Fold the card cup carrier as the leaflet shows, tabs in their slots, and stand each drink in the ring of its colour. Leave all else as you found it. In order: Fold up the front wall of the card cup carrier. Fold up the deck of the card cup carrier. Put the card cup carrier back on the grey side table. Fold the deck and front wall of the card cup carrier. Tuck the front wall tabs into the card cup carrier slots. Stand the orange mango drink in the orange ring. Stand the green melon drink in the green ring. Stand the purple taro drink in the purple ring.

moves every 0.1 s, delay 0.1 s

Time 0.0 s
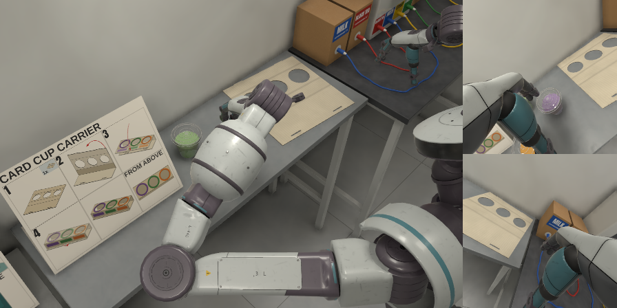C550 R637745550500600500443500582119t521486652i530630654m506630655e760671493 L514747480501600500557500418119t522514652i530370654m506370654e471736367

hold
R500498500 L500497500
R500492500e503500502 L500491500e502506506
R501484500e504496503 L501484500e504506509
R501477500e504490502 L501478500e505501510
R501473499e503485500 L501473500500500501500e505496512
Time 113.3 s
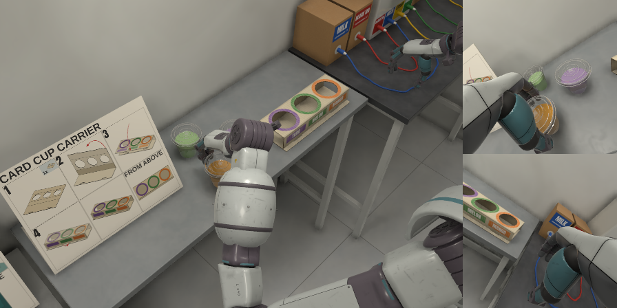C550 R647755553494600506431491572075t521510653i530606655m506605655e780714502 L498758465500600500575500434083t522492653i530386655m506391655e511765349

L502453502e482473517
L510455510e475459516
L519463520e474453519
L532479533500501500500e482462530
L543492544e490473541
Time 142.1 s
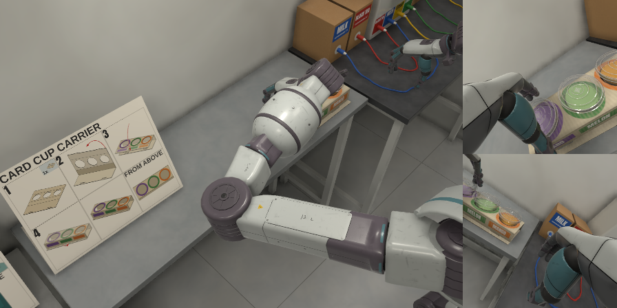C550 R647755553494600506431491572075t521510653i530606655m506605655e780714502 L550759517500600500568500427119t522514652i530370653m505370655e503725402

L504470488e496484498
L509474474e493488490
L513479461e491492483
L516479454e490492480
L517479452e491492481
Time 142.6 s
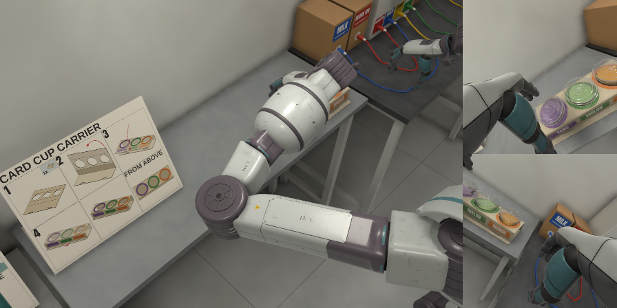C550 R647755553494600506431491572075t521510653i530606655m506605655e780714501 L555746502500600501568501427119t522514652i530370653m505370655e499719396

L516481454e490482480
L513483461e490468482
L510487471e491465485
L507493482e494476490
L503497492e498488496
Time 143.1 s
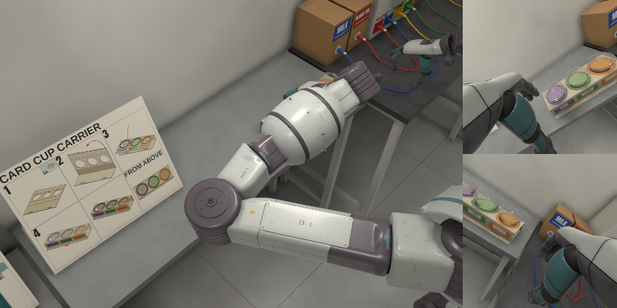C550 R647755552494600506431491572075t521510653i530606655m506605655e780714501 L561738483499600501568501427119t522514652i530370653m505370655e495707387

hold
hold
hold
hold
hold
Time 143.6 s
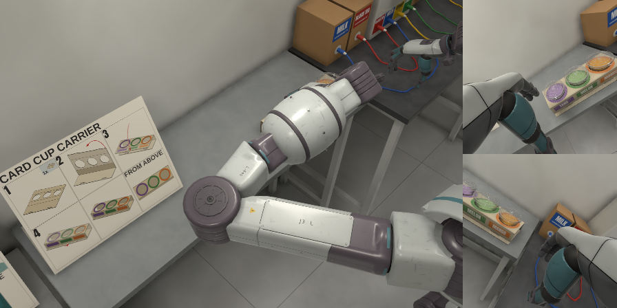C550 R647755553494600506431491572075t521510653i530606655m506605655e780714501 L561738483500600500568500427119t522514652i530370653m505370655e495706387

hold
hold
hold
hold
hold
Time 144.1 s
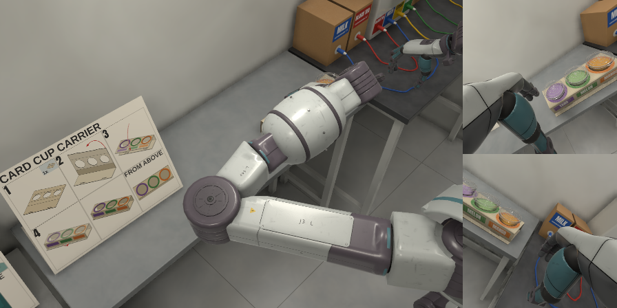C550 R647755553494600506431491572075t521510653i530606655m506605655e780714501 L561738483500600500568500427119t522514652i530370653m505370655e495706387

done
